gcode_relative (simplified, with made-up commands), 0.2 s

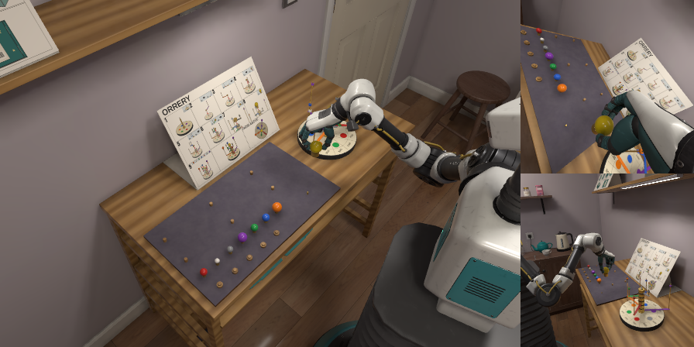R 473 -314 991, 0 -1 -100, 94 34 0, 33, tips 16 22 124, 24 70 125, 6 70 125, -10 43 56, -22 41 51. Base. Camera 185 590 1902, 32 -59 -75, -88 -48 0

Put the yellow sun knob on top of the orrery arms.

G91 G1 X7.3 Y-43.7 Z18.4 A-0.2 B0.1 C4.4 S18.9
